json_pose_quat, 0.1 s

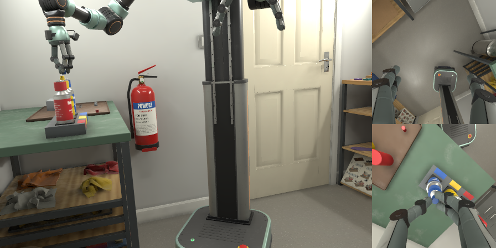R 452 -459 1066, 1 3 -100, 21 98 3, 5, tips 0 -12 146, 12 9 147, -12 11 147. L 596 232 1133, 0 0 -100, 0 -100 0, 126, tips 0 75 145, 12 -74 147, -12 -74 147. Base. Camera 1331 357 1058, -91 -36 -20, -36 93 -6
{"right": {"position": [0.452, -0.459, 1.066], "rotation": [0.006, 0.108, 0.994, 0.014], "gripper": 0.005, "thumb": [0.000, -0.012, 0.146], "index": [0.012, 0.009, 0.147], "middle": [-0.012, 0.011, 0.147]}, "left": {"position": [0.596, 0.232, 1.133], "rotation": [0.001, -1.000, 0.000, 0.001], "gripper": 0.126, "thumb": [0.000, 0.075, 0.145], "index": [0.012, -0.074, 0.147], "middle": [-0.012, -0.074, 0.147]}, "base": [0.000, 0.000, 0.000]}

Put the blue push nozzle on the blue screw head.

{"right": {"position": [0.452, -0.458, 1.063], "gripper": 0.001, "thumb": [0.000, -0.010, 0.145], "index": [0.012, 0.008, 0.146], "middle": [-0.012, 0.009, 0.146]}}
